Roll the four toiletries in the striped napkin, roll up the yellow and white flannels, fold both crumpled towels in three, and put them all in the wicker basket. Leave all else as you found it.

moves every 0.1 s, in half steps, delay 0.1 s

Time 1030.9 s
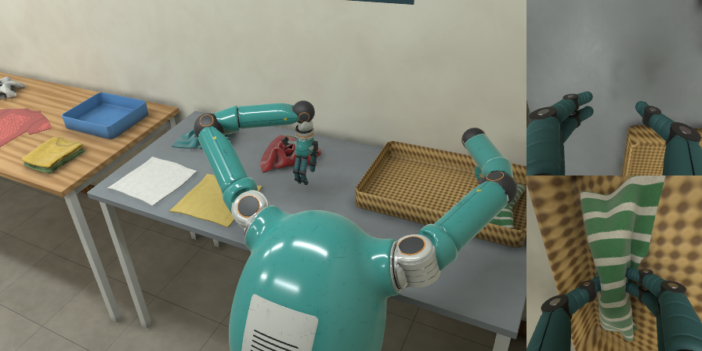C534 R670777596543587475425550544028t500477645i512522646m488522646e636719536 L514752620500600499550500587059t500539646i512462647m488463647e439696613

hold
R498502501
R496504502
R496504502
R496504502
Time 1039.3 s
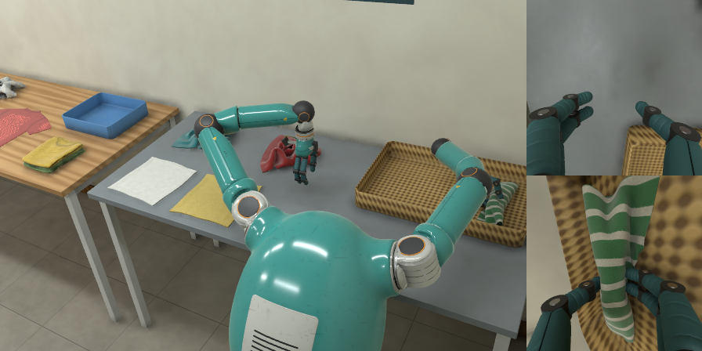C534 R664778600567563461445577532027t500477645i512521646m488522646e626724549 L514752620500600499550500587059t500539646i512462647m488463647e439697613

hold
hold
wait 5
R500500500503500505500
R500500500504500507500
R498498501505500509500
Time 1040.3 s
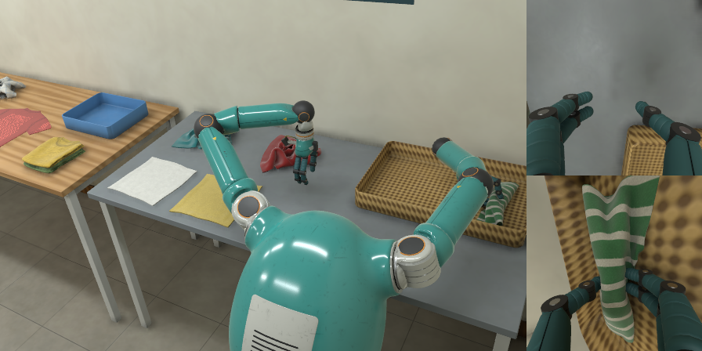C534 R664778599565566462443575533028t500477645i512521646m488522646e626723548 L514752620500600499550500587059t500539646i512462647m488463647e439697613

R496498502507498512500
R498496501508498514500
R498496501509500513500
R496498502509500513500t500504499i500499500m500497500
R498498501507500512500t500499500i500502501m500501500
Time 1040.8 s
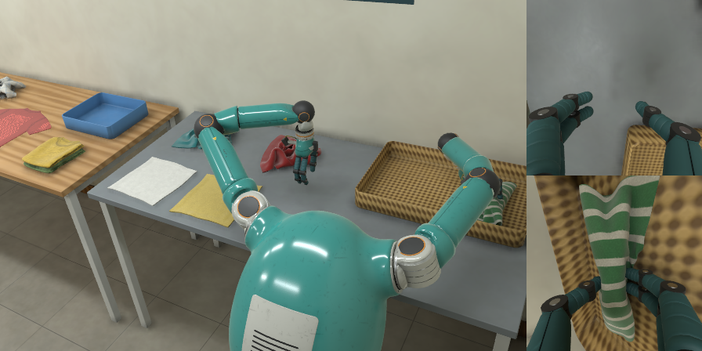C534 R663778600557575467435566538028t500477645i512522646m488522646e630721544 L514752620500600499550500587059t500539646i512462647m488463647e439697613

R498498501507500512500t500496500i500504501m500504500
R498498501508500514500t500495500i500505500m500504500
R498498501508500514500t500493500i500506500m500506500
R496498502507500512500t500496500i500504500m500503500
R498498501507500512500t500495500i500505500m500505500
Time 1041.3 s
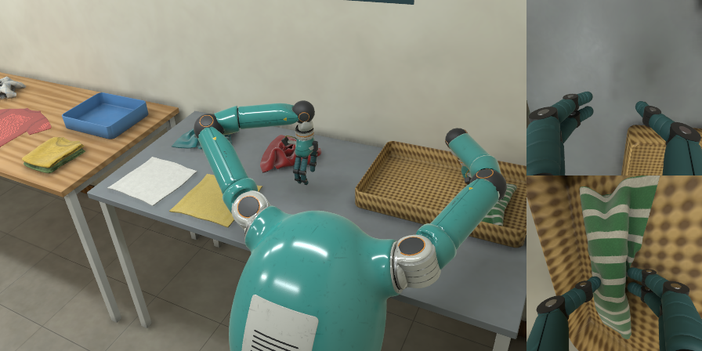C534 R662777600547584472428555542040t500471645i512528647m488528647e632721541 L514752620500600499550500587059t500539646i512462647m488463647e439697613

R498498501507500512500i500504500m500504500
R496498502507500512500t500496500i500505500m500505500
R498496501507500512500t500497500m500504500
R498488501510500515500t500496500i500504500m500504500
R500482500512500518500m500503500
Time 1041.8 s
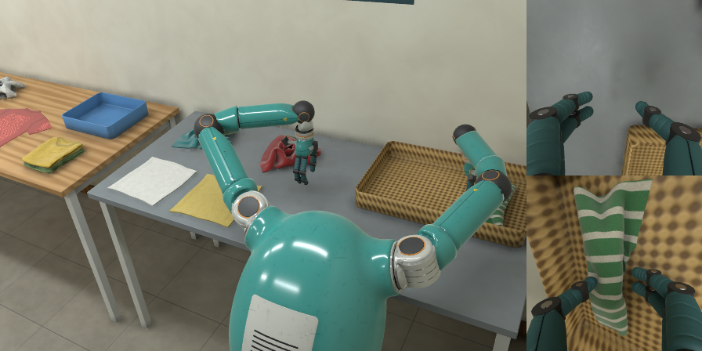C534 R662776601537591479422542545050t500466645i512533647m488533647e635720538 L514752620500600499550500587059t500539646i512462647m488463647e439697613

R500474500511500521500
R504470498512500523500t500498500i500502500m500502500
R504466498514500522500
R502466499514500522500
R498464501510500519500
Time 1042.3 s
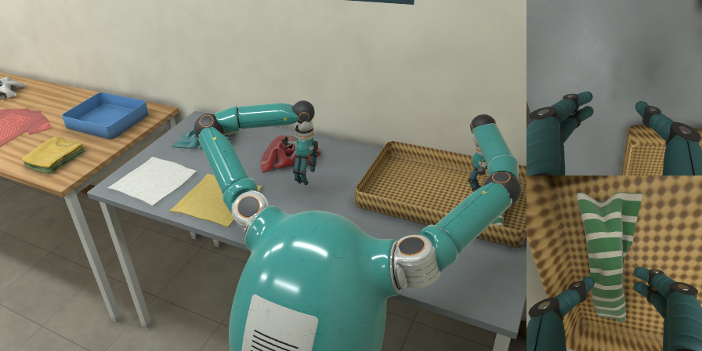C534 R661768601517598490415520549056t500463645i512536647m488536647e638717533 L514752620500600499550500587059t500539646i512462647m488463647e439697613

R495462503509500516500e499484498
R489460506508500514500e496482500
R489458506507500512500e494484501
R488458507507500512500e492482502
R488460507506498511500
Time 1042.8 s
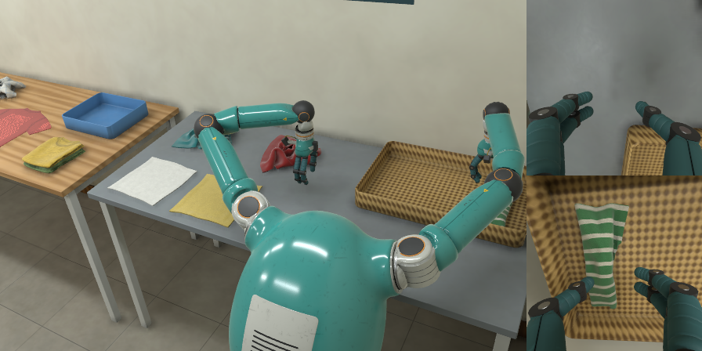C534 R659758602504600497414505550056t500463645i512536647m488536647e637713532 L514752620500600499550500587059t500539646i512462647m488463647e439697613

R491468505505500509500
R493476504504500507500
hold
hold
R500500500
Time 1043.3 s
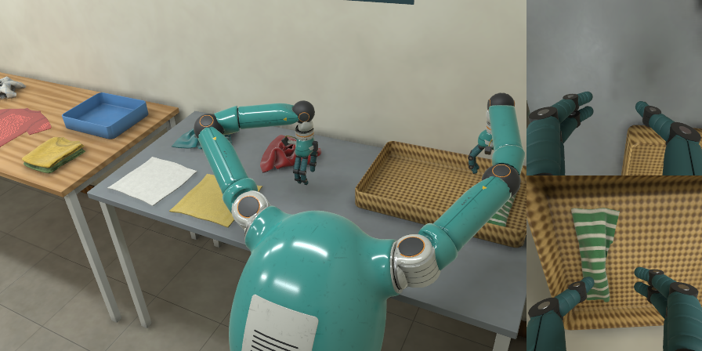C534 R657752603499600500413499550056t500463645i512536647m488536647e636711533 L514752620500600499550500587059t500539646i512462647m488463647e439697613

hold
R502500499t500499500i500501500m500501500
R505506497
R511514494t500497500i500503500m500503500
R516522491
R519528490t500496500i500504500m500504500
R523530488
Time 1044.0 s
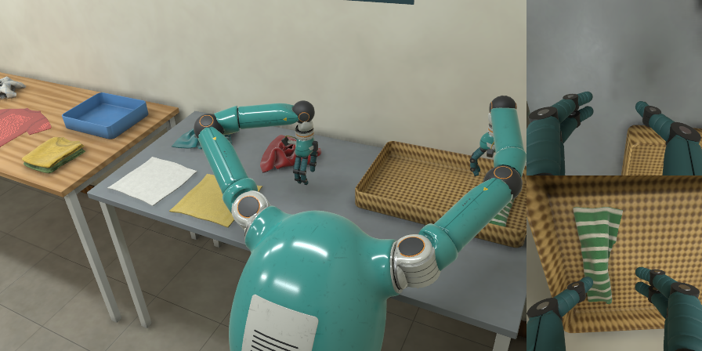C534 R660756602499600500413499550061t500461645i512538647m488538647e638713532 L514752620500600499550500587059t500539646i512462647m488463647e439697613

R523530488t500496500i500504500m500504500
R523530488502502499500
R521532489t500496500i500504500m500504500
R523530488
R521530489i500503500m500503500
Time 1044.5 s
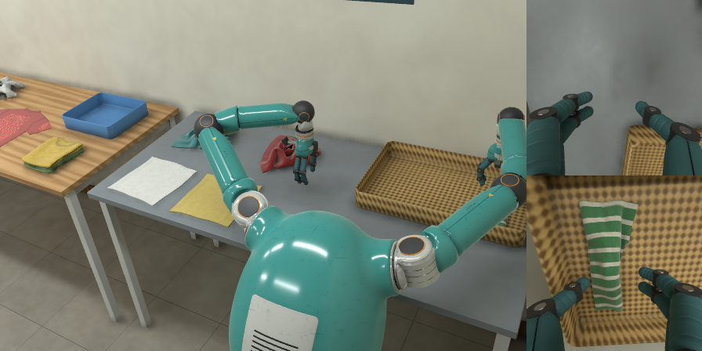C534 R666764599499600501414499551070t500456645i512543647m488543647e641718528 L514752620500600499550500587059t500539646i512462647m488463647e439697613

R518528490
R512528493m500501500
R505524497
R502522499
R500522500
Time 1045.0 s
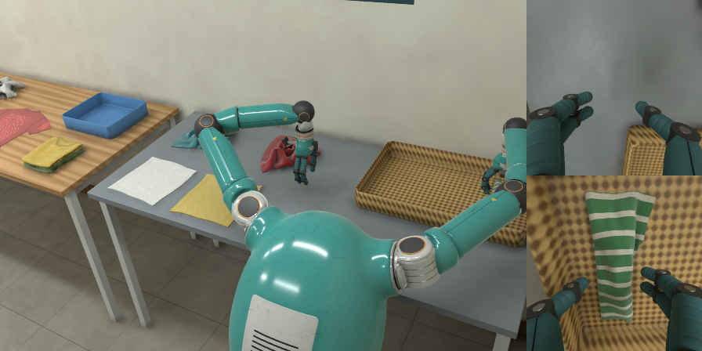C534 R669771597499600500414499551073t500454645i512545647m488545647e643721526 L514752620500600499550500587059t500539646i512462647m488463647e439697613

R500522500
R500522500
R500522500
R500522500
R500522500e502502499
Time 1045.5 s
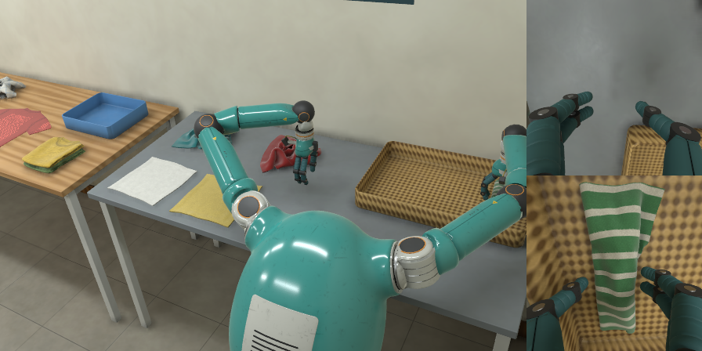C534 R669778597500600501414499551073t500454645i512545647m488545647e643724526 L514752620500600499550500587059t500539646i512462647m488463647e439697613

R500518500
R501512502
R500508500
hold
hold
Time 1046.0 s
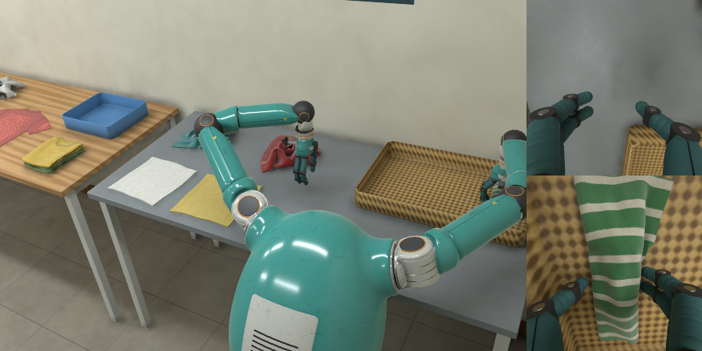C534 R669781597499600500414499551073t500454645i512545647m488545647e644724526 L514753620500600499550500587059t500539646i512462647m488463647e439696613

Rt500502500i500497500m500497500
R498500501t500503500i500498500m500498500
Rt500506500i500495500m500495500
Ri500495500m500495500
R498500501t500504500i500495500m500495500
Ri500498500m500498500
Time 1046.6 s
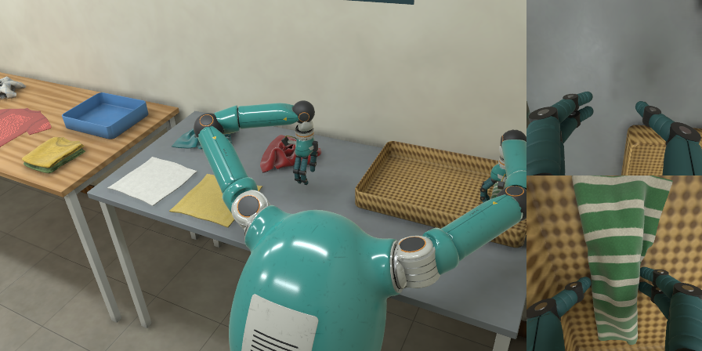C534 R669781597499600501414499551063t500460645i512540647m488540647e644724525 L514752620500600499550500587059t500539646i512462647m488463647e439696613

R498500501t500506500i500496500m500496500
R498498501t500505500i500495500m500495500
Rt500505500
R498500501t500505500i500495500m500495500
R498500501499500498500i500495500m500495500
